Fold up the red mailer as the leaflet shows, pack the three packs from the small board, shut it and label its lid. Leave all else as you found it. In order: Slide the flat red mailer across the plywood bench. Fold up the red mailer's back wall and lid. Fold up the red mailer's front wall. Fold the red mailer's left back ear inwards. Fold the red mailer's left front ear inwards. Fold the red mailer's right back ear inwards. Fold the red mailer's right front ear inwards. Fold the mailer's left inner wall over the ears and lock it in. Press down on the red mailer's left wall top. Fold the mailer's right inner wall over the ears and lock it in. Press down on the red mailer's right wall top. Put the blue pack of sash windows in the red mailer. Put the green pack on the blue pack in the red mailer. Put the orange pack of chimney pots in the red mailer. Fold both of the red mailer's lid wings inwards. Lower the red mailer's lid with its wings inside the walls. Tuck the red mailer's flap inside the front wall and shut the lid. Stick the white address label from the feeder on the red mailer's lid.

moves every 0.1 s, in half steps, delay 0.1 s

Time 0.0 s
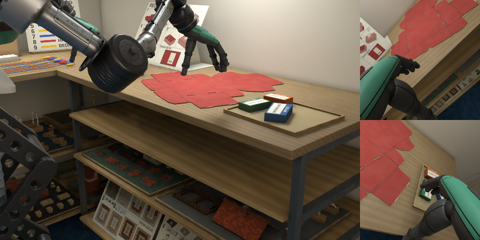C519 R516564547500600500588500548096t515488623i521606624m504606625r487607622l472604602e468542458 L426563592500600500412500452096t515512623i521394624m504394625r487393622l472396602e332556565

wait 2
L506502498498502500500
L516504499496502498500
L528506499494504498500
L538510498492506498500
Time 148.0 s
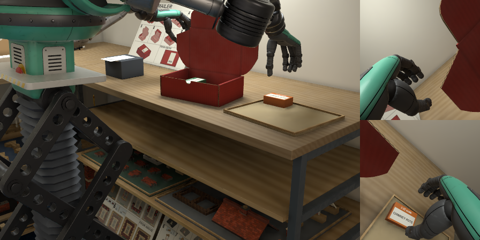C519 R575568562500600501573500568073t515503624i521591626m504591625r488592622l473592608e532521464 L503554647546586520421550465043t515482625i521424625m504424625r487423622l472421609e395556589

R496578494
R498570496
R498558498
R498546498
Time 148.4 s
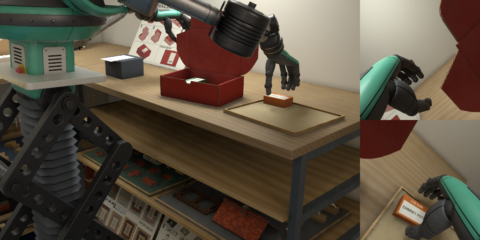C519 R574584561500600500573500568073t515503624i521591626m504591625r488592622l473592608e530526464 L503554647546586520421550465043t515482625i521424625m504424625r487423622l472421609e395556589

R500526500
hold
R500500500
Rt500503500i500498500m500497500r500498500l500497501
Rt500509500i500492500m500492500r500492500l500491501
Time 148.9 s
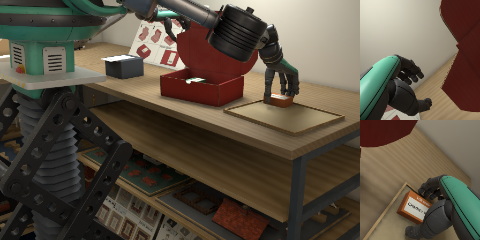C519 R574589561500600500573500568073t515503624i521591626m504591625r488592622l473592608e529528465 L503554647546586520421550465043t515482625i521424625m504424625r487423622l472421609e395556589

Rt500512500i500489500m500488500r500489500l500488501
Rt500512500i500489500m500488500r500489500l499490500
Rt500511500i500489500m500489500r500489500l499493499
Rt500507499i500496499m500498499r500494500l500498500
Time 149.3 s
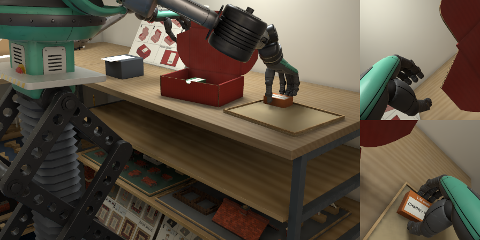C519 R574589561500600500573500568051t515514624i521580626m504579625r488581622l473579610e529528465 L503554647546586520421550465043t515482625i521424625m504424625r487423622l472421609e395556589

Rt501519496i500491498m500496498r500496500l500499500
Rt503533491i500485497m500493498r500495499
Rt502534490i500483497m500491498
Rt502535489i499480496m500488498r500494499l500498500
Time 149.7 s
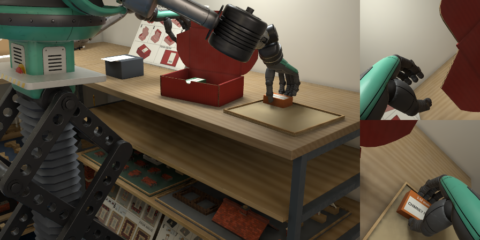C519 R574589561500600500573500568043t516519624i521577625m504577625r488576622l472577609e529528465 L503554647546586520421550465043t515482625i521424625m504424625r487423622l472421609e395556589

Ri499478495m501487497l500496500
Rt501533489i500479495
Rt501531490i500481496m501489497
R500492500t500526493i500484497m500491498
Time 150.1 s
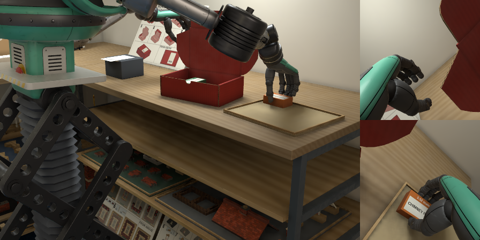C519 R574589561500600500573500568042t516519624i521576625m504576625r487575622l472573609e529528465 L503554647546586520421550465043t515482625i521424625m504424625r487423622l472421609e395556589

R500462500t499524494i500486497m500492498r501496499
R498430500500496500500t499522495i500487498e513472489
R486424499500482500500t499521495i500488498m500493498e515466481
R476438495500466500500t499520496m500493499r500497499
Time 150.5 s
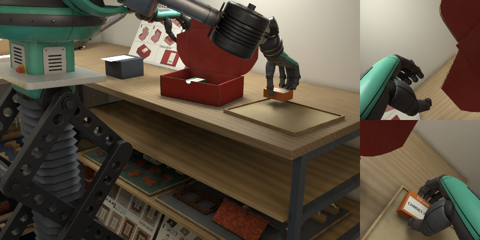C519 R574581561500600501572500569042t516518624i521576625m504576625r488575622l472573609e530525463 L503554647546586520421550465043t515482625i521424625m504424625r487423622l472421609e395556589

R462458494500446500500
R454468494500432502500t499522495
R450472494500428502500t499524494
R452472496500426500500
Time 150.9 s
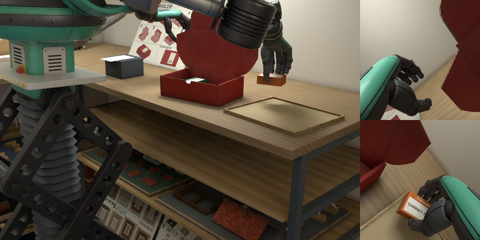C519 R567571560500600500543500590043t515518624i521576625m504576625r488575622l472573609e532521458 L503554647546586520421550465043t515482625i521424625m504424625r487423622l472421609e395556589

R448474499500426500500i499487498m501492498
R444478505500426502500t501525494
R437482523500428502500
R426488540500428502500m500492498
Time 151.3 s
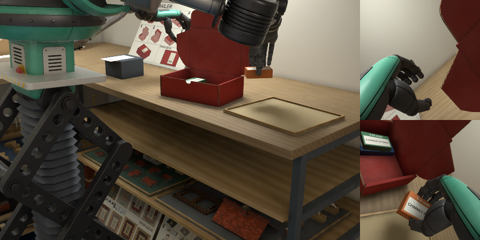C519 R556566560501600500491500600042t515518624i521576625m504576625r488576622l472573609e532519458 L503554647546586520421550465043t515482625i521424625m504424625r487423622l472421609e395556589

R415494562500430502500
R406500579500432502500e491502606
R402502587500432500500
R408500582500438500500
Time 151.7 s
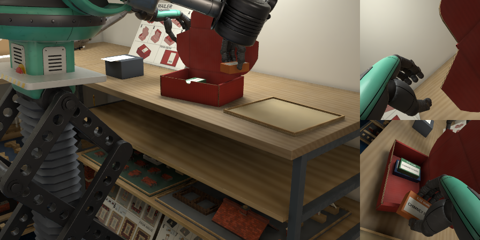C519 R538565572500600500443500582042t515518624i521576625m504576625r488576622l472573609e531521475 L503554647546586521421550465043t515482625i521424625m504424625r487423622l472421609e395556589

R441500551500460500500
R479500519t501524495i500488498
hold
hold
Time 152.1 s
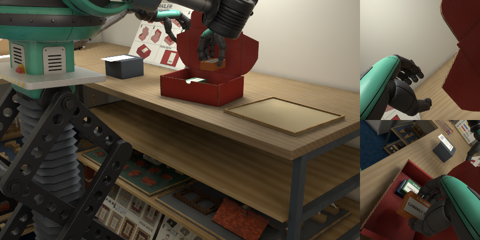C519 R526565584500600500421500561042t515518624i521576625m504576625r488576622l472573609e527520492 L503554647546586520421550465043t515482625i521424625m504424625r487423622l472421609e395556589

hold
R502530500t500522495m500493498
R502560500
R504574500i500489498
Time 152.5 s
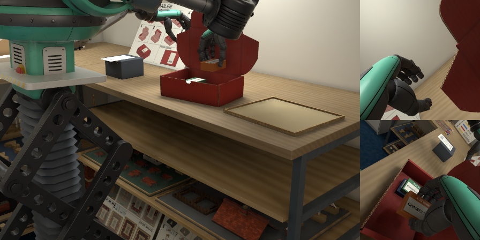C519 R526567584500600500421500562042t515518624i521576625m504576625r488576622l472573609e526521491 L503554647546586520421550465043t515482625i521424625m504424625r487423622l472421609e395556589

R504570500
R502560500
R500548500
R500538500
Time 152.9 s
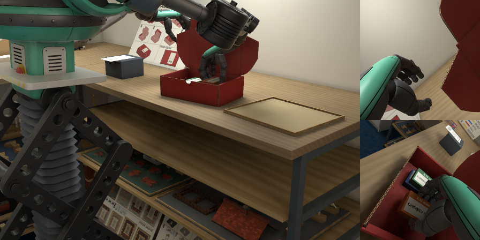C519 R527582584500600500421500562043t515518624i521576625m504576625r488576621l472573609e523527493 L503554647546586520421550465043t515482625i521424625m504424625r487423622l472421609e395556589

R500532498t500517497i500491499m500494499r500498500e496504504
R500518498t500506500i500497500m500498500r500499500
Rt500499500i500501500m500501500r500501500l500501500
Rt500499500i500501500m500501500r500501500l500502500
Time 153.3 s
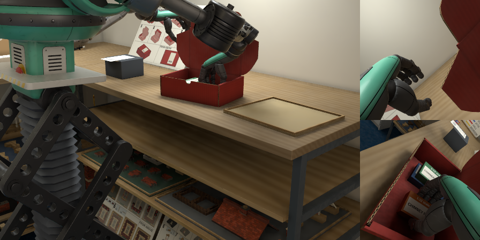C519 R527589583500600500421500562044t515517625i521576626m504576625r487576622l472573609e522528494 L503554647546586520421550465043t515482625i521424625m504424625r487423622l472421609e395556589

Rt500499500i500502500m500502500r500502500l500503500
Rt500498500i500502500m500503500r500503500l500503500
Rt500494500i500505500m500505500r500506500l500507500
Ri500506500m500505500r500506500l500511500
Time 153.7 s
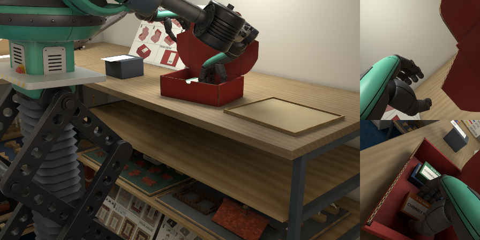C519 R527589583500600500421500562048t515515625i521578626m504578626r487578622l472575609e522528494 L503554647546586520421550465043t515482625i521424625m504424625r487423622l472421609e395556589

Ri500504500
hold
hold
hold
R500456500
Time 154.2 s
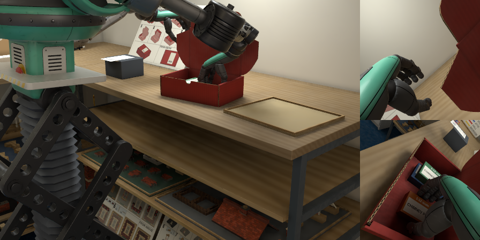C519 R527589583500600500421500562058t515510625i521583626m504583626r487584622l472586609e522528494 L503554647546586520421550465043t515482625i521424625m504424625r487423622l472421609e395556589

R500414500
R506400494500506500500
R513414483500514504500t500501500r500499500l500498500
R534436460502534508500t500506500i500498500m500498500
